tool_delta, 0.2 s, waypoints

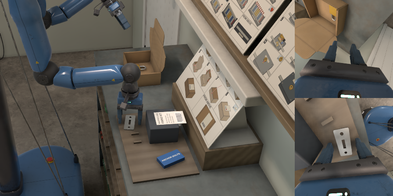R -35 1099 1368, 0 100 0, -100 0 6, 68. L -73 968 1933, 58 75 -31, -19 50 85, 40. Base. Camera 1124, 2 59 81, 100 -3 0

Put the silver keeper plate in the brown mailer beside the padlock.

R500501502501500500460 L500500500 B500500500
